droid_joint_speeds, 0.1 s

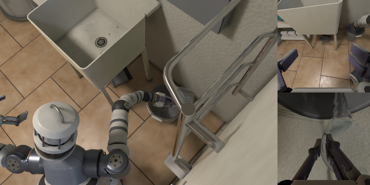R joints 120 -9 -35 54 -37 -46 146, 523 -475 332, -4 -86 -50, 98 -13 14, 11. L joints 170 76 135 133 124 101 34, 312 233 850, 69 -32 -65, -54 -82 -18, 120. Torso joints 121. Camera 14 -420 1773, 37 12 -92, 6 -99 -10

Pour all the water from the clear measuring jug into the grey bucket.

[-0.18, -0.06, -0.13, -0.21, -0.06, -0.27, 0.06, 1.00, 0.00, 0.00, 0.00, 0.00, 0.00, 0.00, 0.00, 0.00, 0.000]
